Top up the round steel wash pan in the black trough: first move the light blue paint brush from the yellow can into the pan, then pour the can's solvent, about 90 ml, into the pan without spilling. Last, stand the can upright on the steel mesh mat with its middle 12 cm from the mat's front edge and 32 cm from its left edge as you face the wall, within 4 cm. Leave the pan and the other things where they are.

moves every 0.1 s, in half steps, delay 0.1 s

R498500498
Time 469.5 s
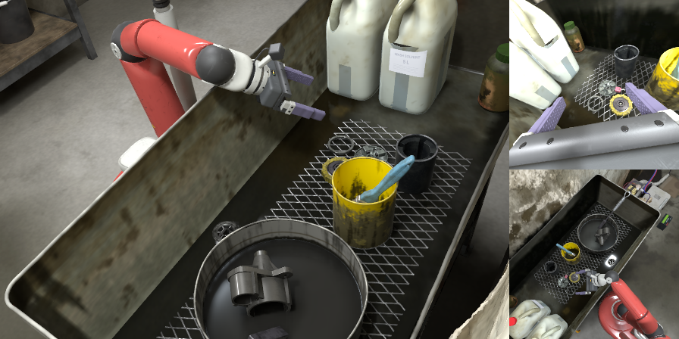C545 R513668462583554511512503401110e406654517

R498494498
R500480498e500482500
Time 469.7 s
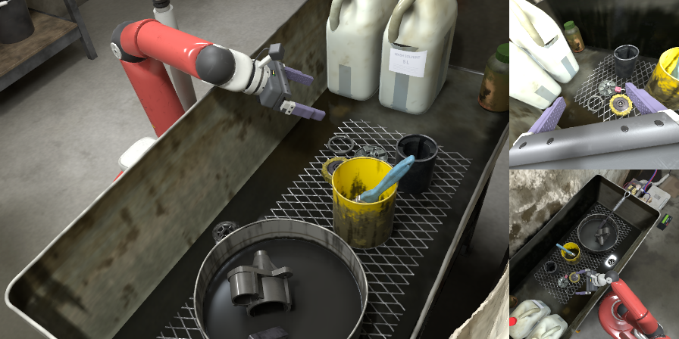C545 R513668462583554511512503401110e406654517

R500462498e500464500
R500452500e500454500
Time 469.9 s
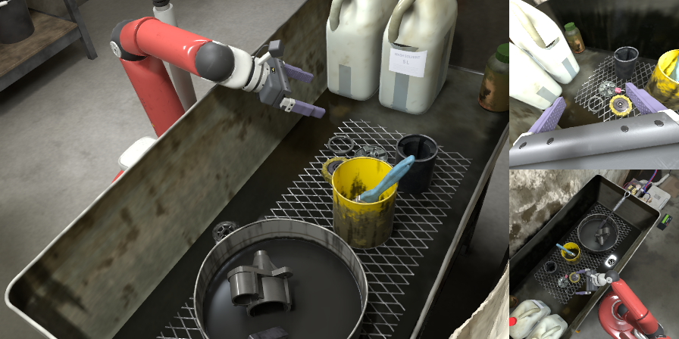C545 R513664462583554511512502401110e406651517

R498454500e500456500
R498462498e498458500
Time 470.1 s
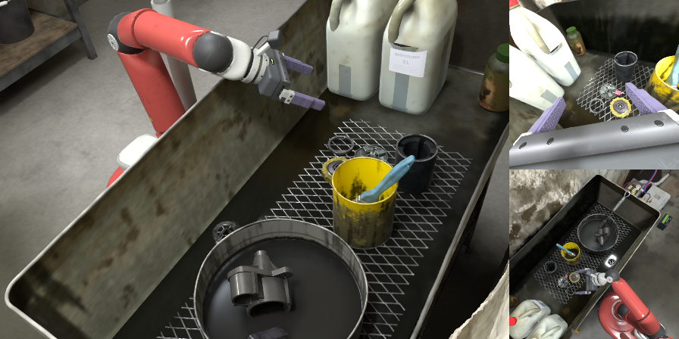C545 R513659462583554511512503401110e406646517

R498476498e498470502
hold
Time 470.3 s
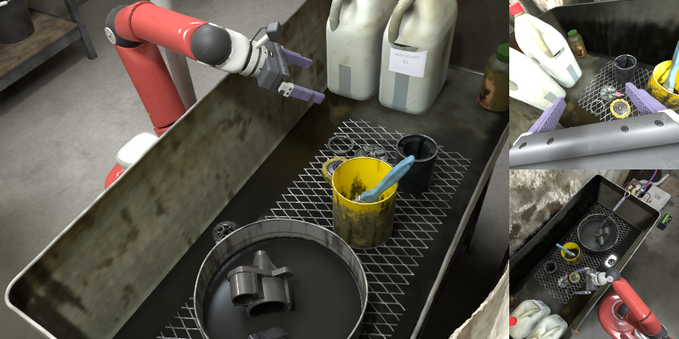C545 R513656462583554511512503401110e405643517

hold
hold
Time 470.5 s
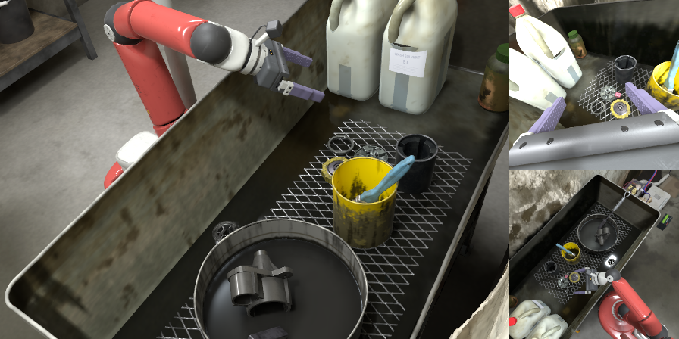C545 R513656462583554511512503401110e405642517

hold
R500500496500500500495
R507498485500502500500
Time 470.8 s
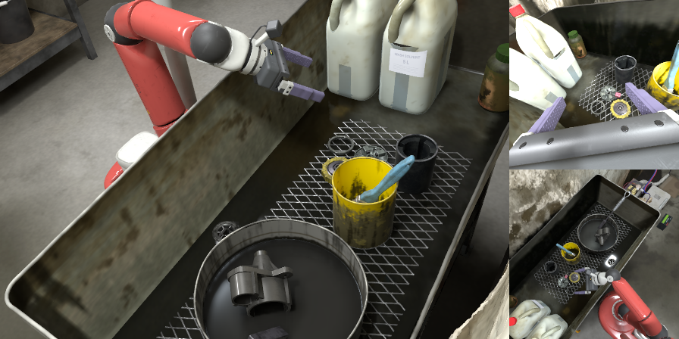C545 R513656462583554511512503401110e406642517

R518498469498506502482
R534496449498512506500
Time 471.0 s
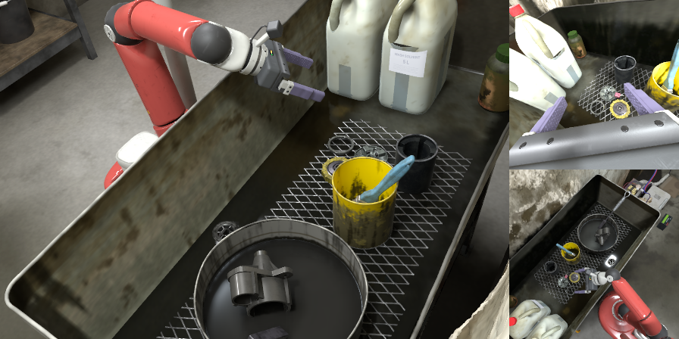C545 R514656460583554510511502401098e407642516

R546496429495518508485
R553494416495520508500
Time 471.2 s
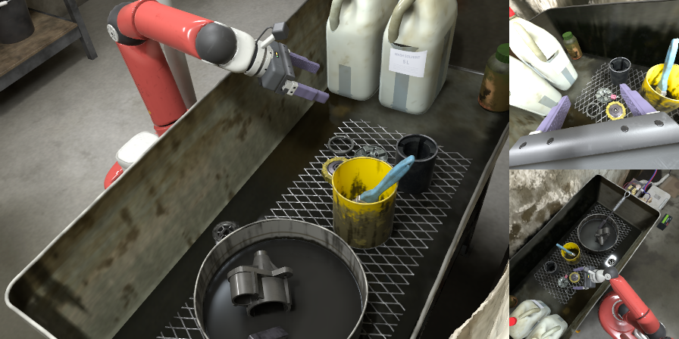C545 R518655455582557506506501400084e412640512

R555494412493522508484
R555496410493524508500
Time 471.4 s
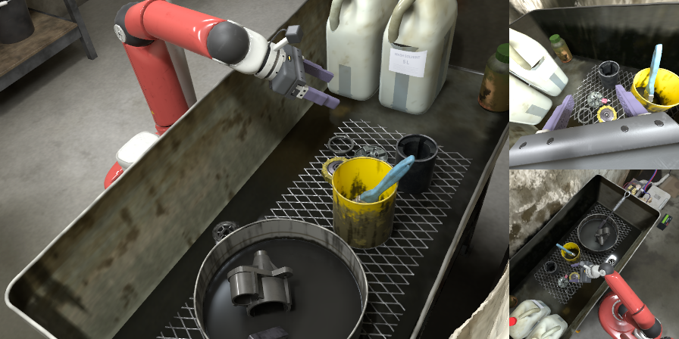C545 R523655446581559499499500400070e419639506

R553498410493524509490
R547506407491526509500
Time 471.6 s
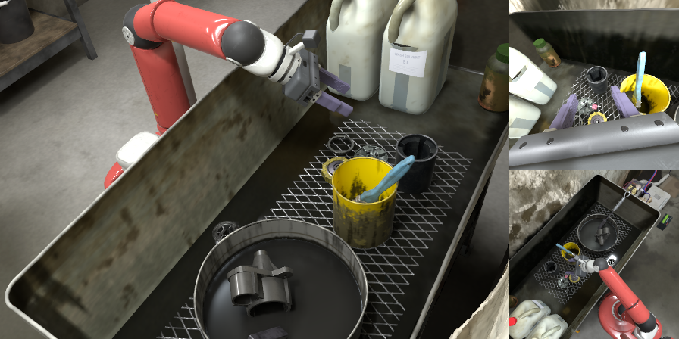C545 R529655436578562490490497401055e425638500

R542512405491528509500
R537516409491528509500
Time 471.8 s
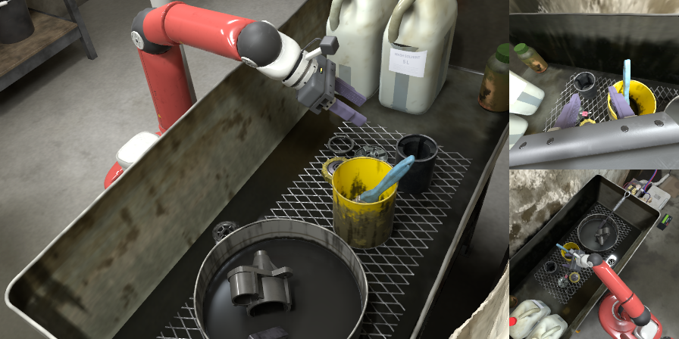C545 R534656426574564481481493402053e430638494

R533516414491526509500
R525512436493522508500
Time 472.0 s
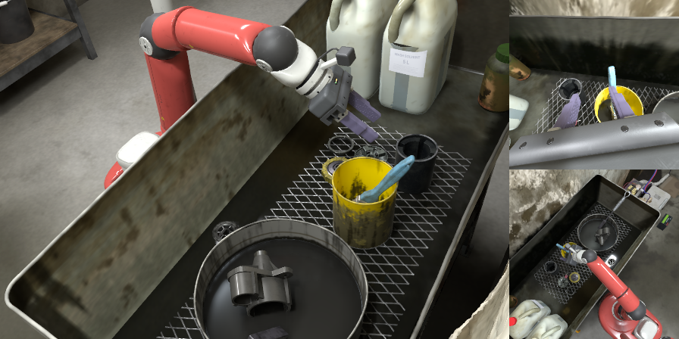C545 R538658417569567472472490405053e435639488

R513506457496516506500
R504502480
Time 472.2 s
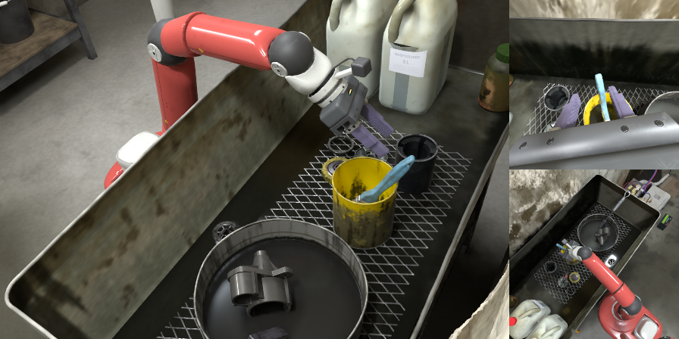C545 R541659410565568466465487407053e439640485

R498500494
hold
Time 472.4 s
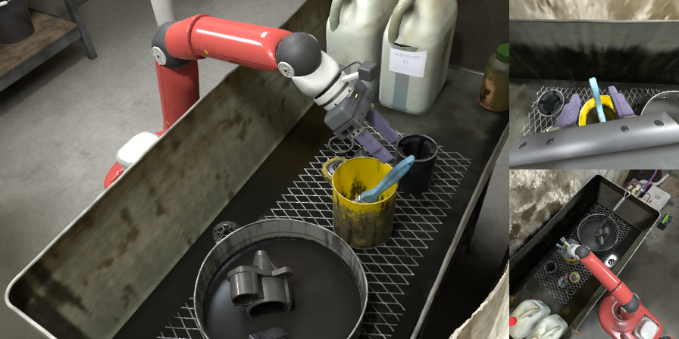C545 R541660409564568465464486408053e439640485

R498498500
hold
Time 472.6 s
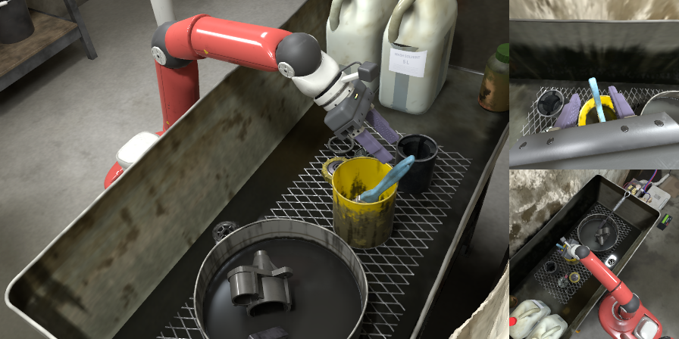C545 R541659409564568464464486408053e439640485

hold
R496498500
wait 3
R504506496
R513516491500502500496
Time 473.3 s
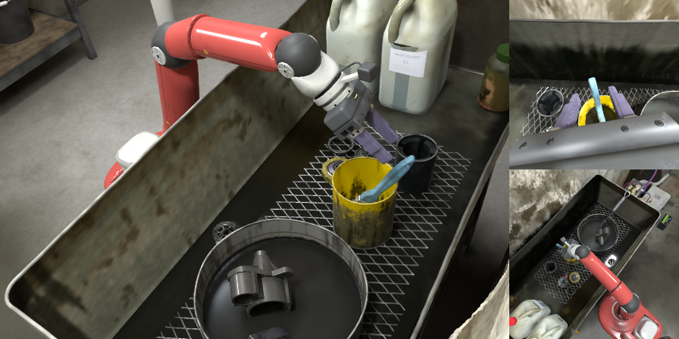C545 R541659409564568464464486408053e439640484

R523528486
R529534484502502500492
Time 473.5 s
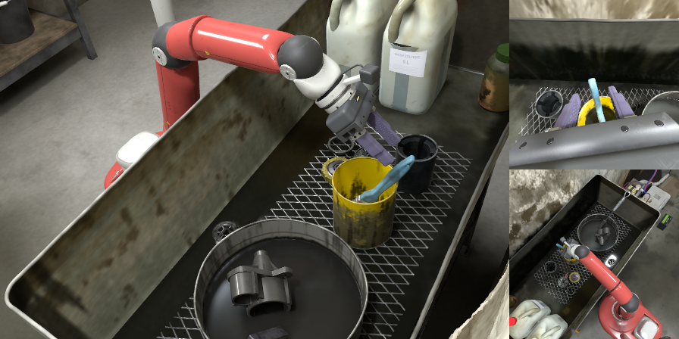C545 R543662408564568464463486408049e441641483

R529534482
R525530484500500500495
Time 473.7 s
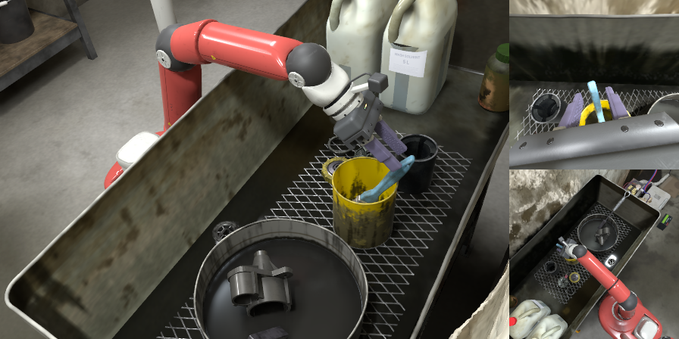C545 R547666406563569464462487408041e443641480

R519522487
R513514491
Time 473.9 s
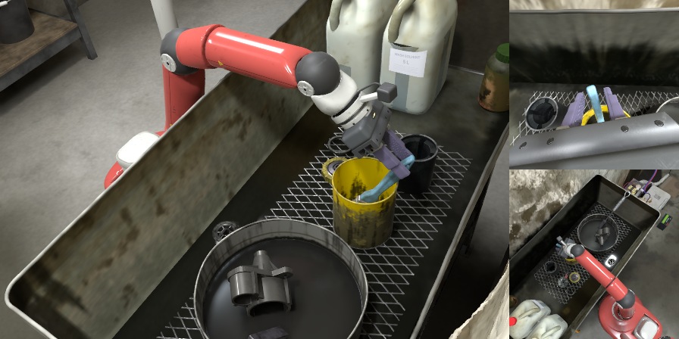C545 R549669404563569464463487408036e445642479

R506506496
hold
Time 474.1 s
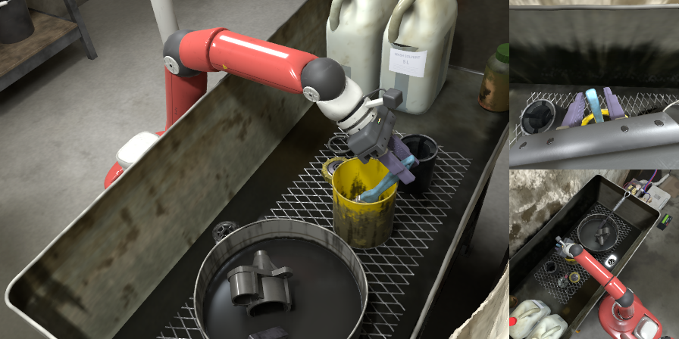C545 R551670403563569464463487408036e446642478

hold
R498498500500500498464
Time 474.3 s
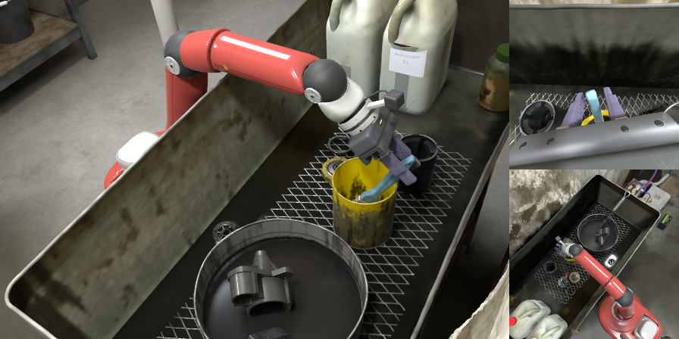C545 R551671403563569464463487408036e446642478

hold
R496498500500500500500
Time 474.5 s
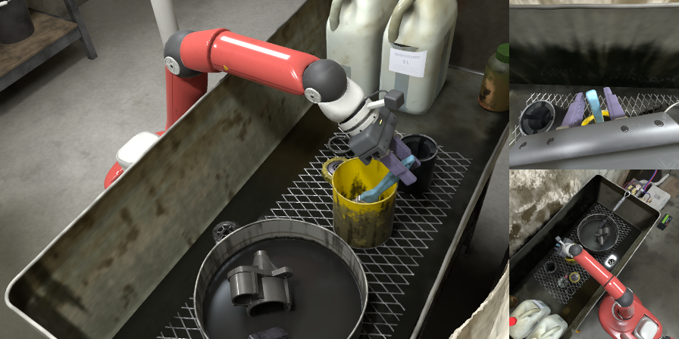C545 R551671403564568464462487408026e446642478

hold
hold
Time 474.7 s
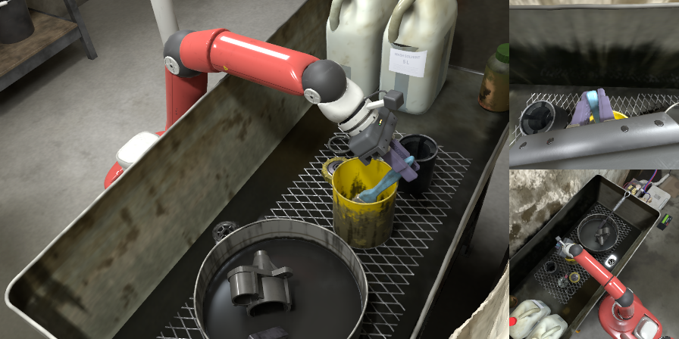C545 R551671403564568464463487408015e446642478

hold
hold
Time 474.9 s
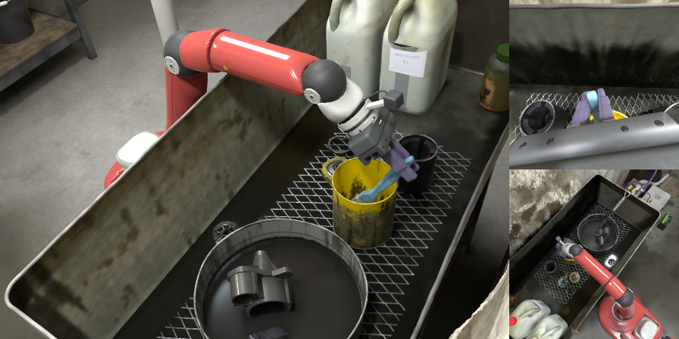C545 R551671403563568464463487408014e446642478

hold
R498488500
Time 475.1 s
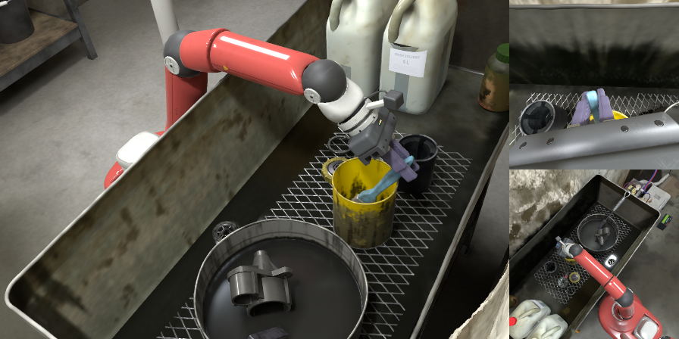C545 R551671403564568464463487408014e446642478

R498476500
R498464500
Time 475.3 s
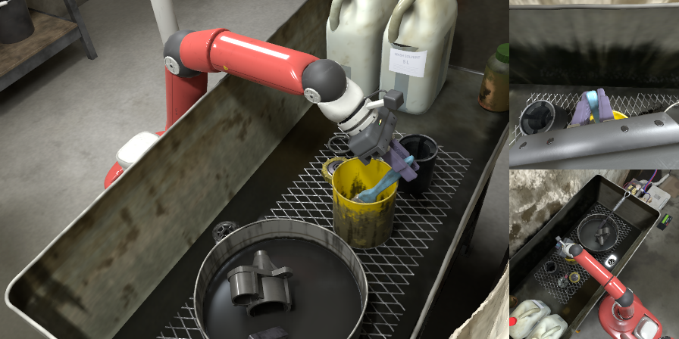C545 R551669403564568464462487408014e446642478

R498458500
R498462500
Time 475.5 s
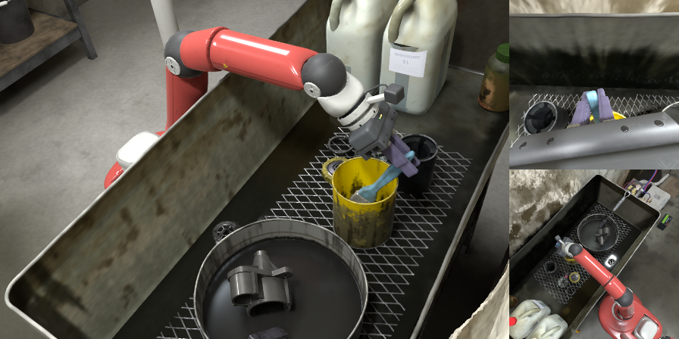C545 R551665403563568464463487408014e447643478

R498472500
R498484500
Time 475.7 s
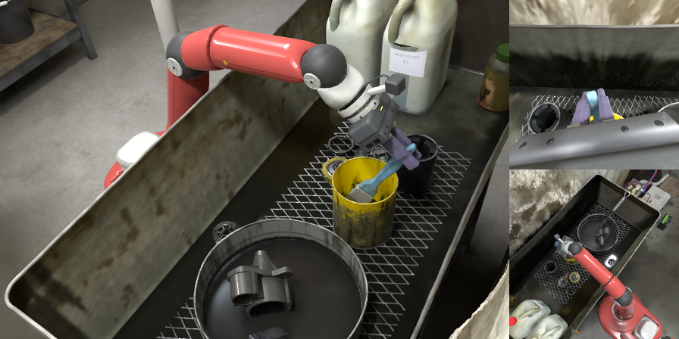C545 R551662403563568464463487408014e447643477

R496492500
hold
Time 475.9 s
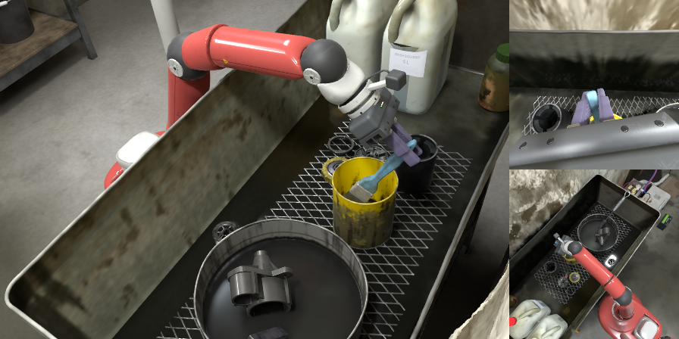C545 R551661403563568464463487408014e447643477

hold
R500490506498496500500
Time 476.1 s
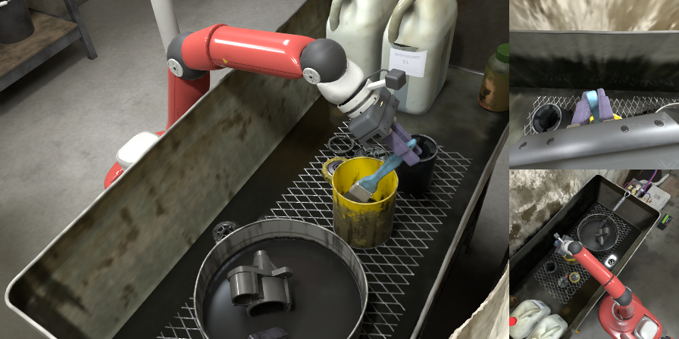C545 R551660403564568464463487408014e447643477

R499478516494488500500
R500462530490480501500
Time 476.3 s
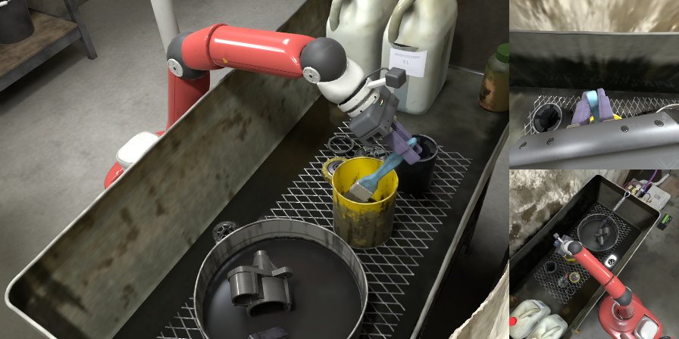C545 R551659405565568465466485407014e447643477

R497450540486474501500
R496444546484468503500
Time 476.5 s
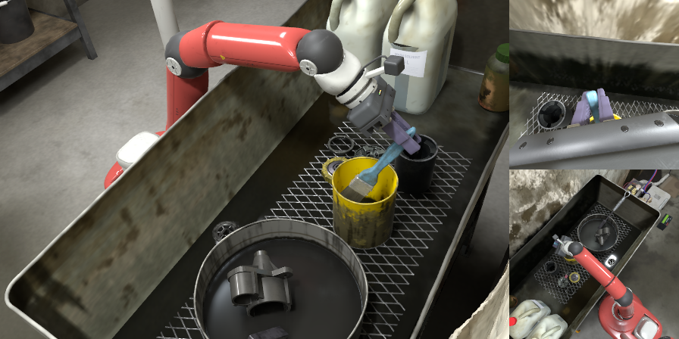C545 R551654409567567468475480405014e446642478

R494442548484466503500
R490444547484466503500
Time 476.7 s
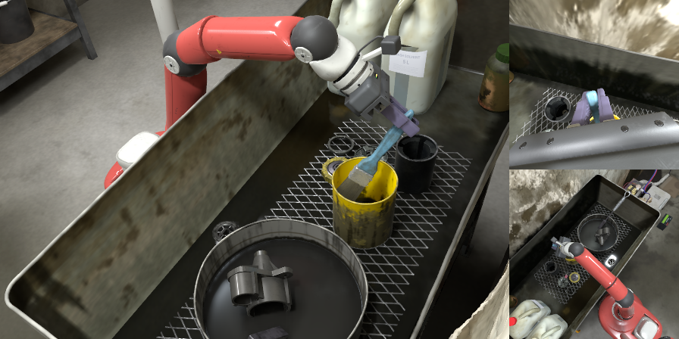C545 R551648414570565472487474404014e445642479

R486444549484466503500
R480450547484466503500
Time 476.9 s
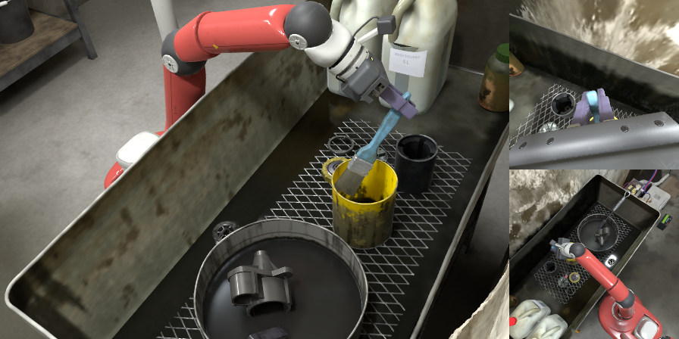C545 R550642419573564477499468405014e444642480

R477458540484464503500
R472478526486464505500
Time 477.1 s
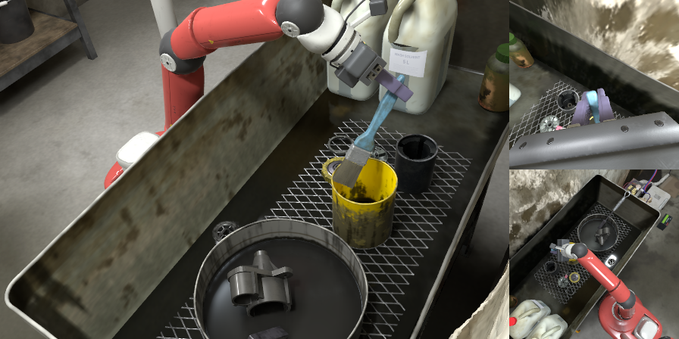C545 R548638424575564483511462408014e443641481

R467498513487466507500
R460518499487466509500
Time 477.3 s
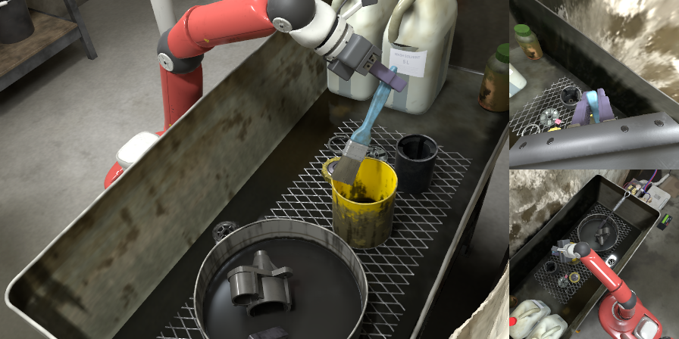C545 R545637425575565489523458412014e442641480

R455530490487466511500
R449538484489466513500
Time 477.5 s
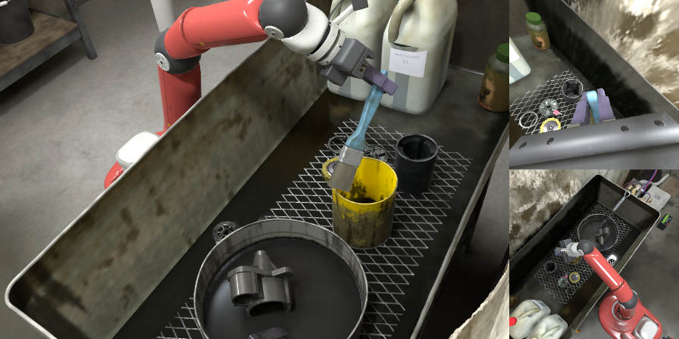C545 R540640425573568495535455418014e440641480

R447542482489466513500
R443542479487466513500
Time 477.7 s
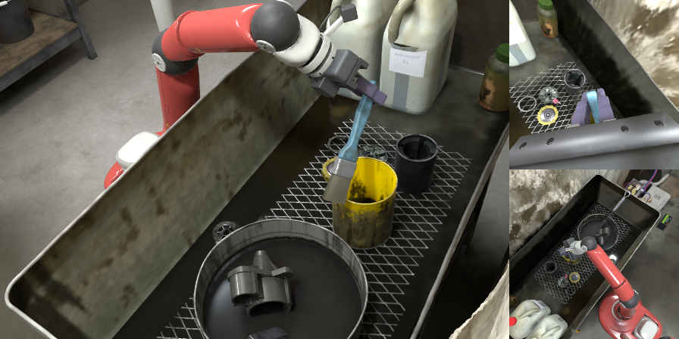C545 R535645423570571501547454425014e439641479

R439540479487466513500
R438540477489466513500
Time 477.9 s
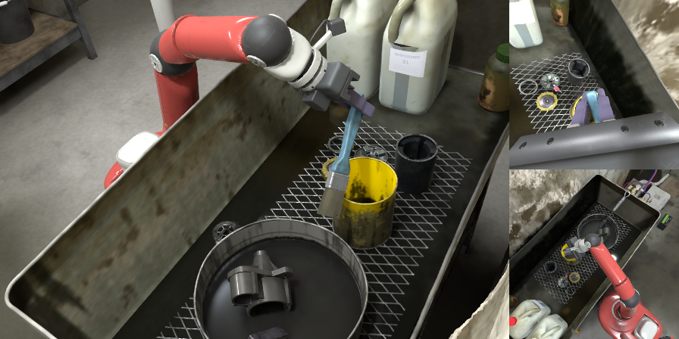C545 R529649421567574506558453434014e438641478

R436540473489466513500
R436540471487464513500
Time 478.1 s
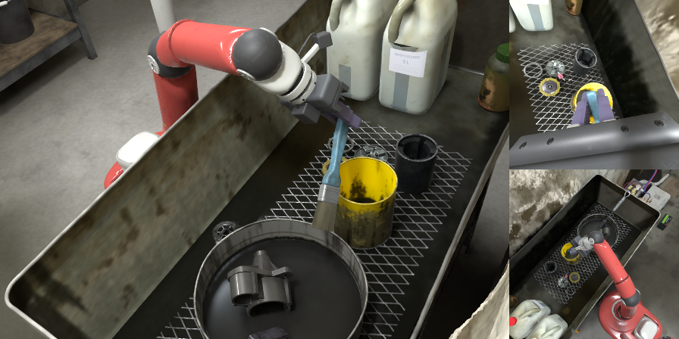C545 R522654418562577511568453443014e438641476

R432540469487464513500
R430542466487466513500
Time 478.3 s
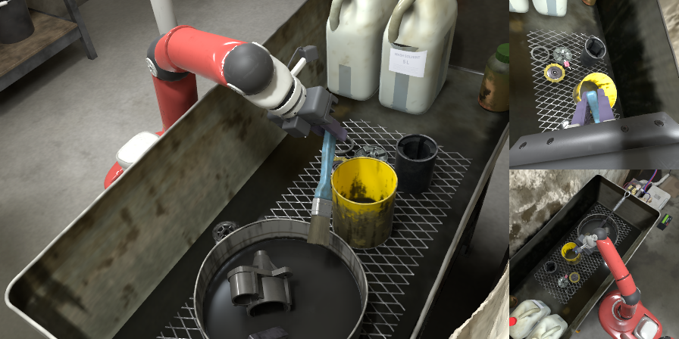C545 R515658415557581515577454455014e437642474

R430544466489466513500
R434554475491466513500
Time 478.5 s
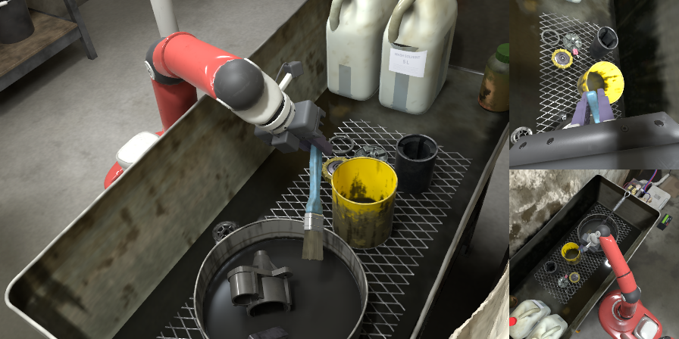C545 R508663411551584518584456467014e437642472

R437568483493466515500
R440576491495466516500
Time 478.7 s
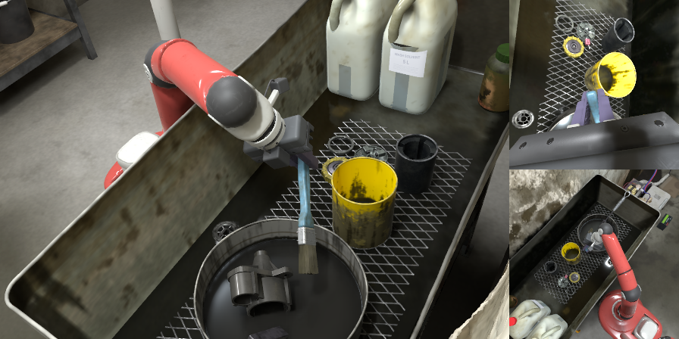C545 R502670409545587522589460479014e436643470

R446578496495466514500
R454572496497470512500
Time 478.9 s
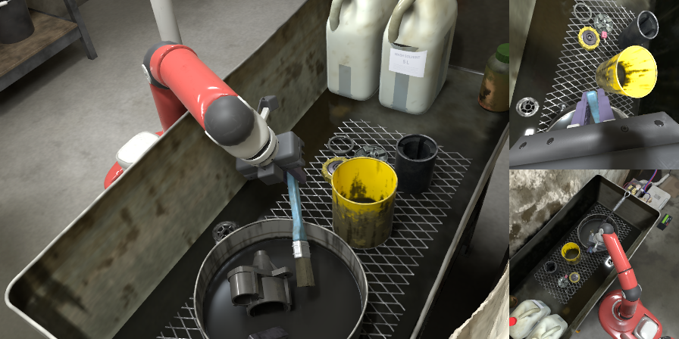C545 R496678409537589526593464491014e436643470

R464560497497478510500
R476546496497486508500
